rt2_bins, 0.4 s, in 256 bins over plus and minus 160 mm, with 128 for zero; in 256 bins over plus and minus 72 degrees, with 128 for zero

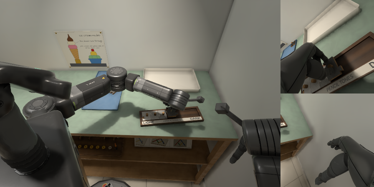R 544 -234 236, 0 0 -100, 100 0 0, 96, tips 15 -12 123, 21 106 124, 4 106 125, -13 107 122, -28 104 102. L 583 122 61, 3 4 -100, -50 -86 -5, 3, tips 15 -33 125, 16 -56 126, 7 -44 66, -10 -41 59, -22 -40 54. Base. Camera 165 -251 693, 37 63 -69, 85 -53 -3

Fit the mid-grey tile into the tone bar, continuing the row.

0 128 128 128 128 128 128 0 128 128 128 128 128 128 128 128 128 128 128 128 128 128 128 128 128 127 128 128 128 255 129 127 128 128 128 128 128 128 128 128 128 128 128 127 127 128 128 128
